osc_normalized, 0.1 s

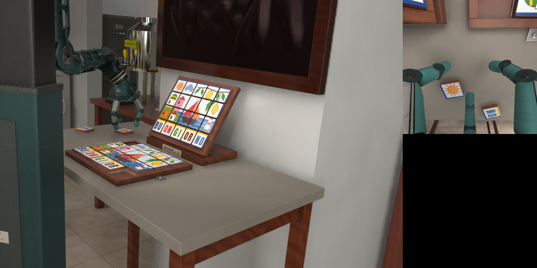R 373 -90 860, 0 -1 -100, -41 91 -1, 74, tips 0 -45 152, 39 23 153, -39 22 152. Base. Camera -957 -653 1195, 95 19 -24, 21 -97 6

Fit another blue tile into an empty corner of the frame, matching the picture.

[0.115, 0.044, -0.020, 0.001, 0.005, 0.076, -0.01, 0.000, 0.000, 0.000, 0.000, 0.000, 0.000, 0.000, 0.000, 0.000, 0.000, 0.000, 0.000]
